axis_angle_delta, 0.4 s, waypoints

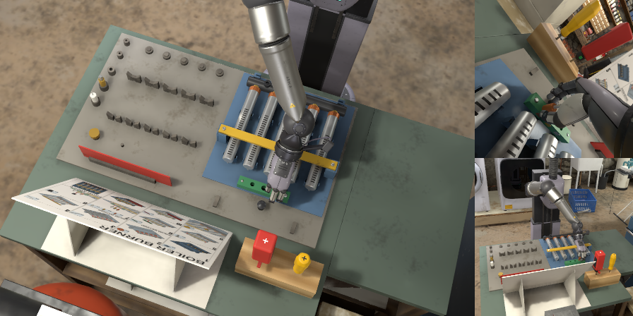R 591 34 52, 4 -6 -100, 100 0 4, 24, tips 13 21 104, 20 57 106, 5 58 105, -9 34 54. Base. Camera 1070 61 1344, -37 -11 -92, -33 94 3

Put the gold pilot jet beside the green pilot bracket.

position: 0.0 0.0 0.9; gripper: 3.0; thumb: -0.1 -0.3 0.1; index: 0.0 0.3 0.0; middle: 0.0 0.3 0.0; ring: 0.0 0.0 0.1
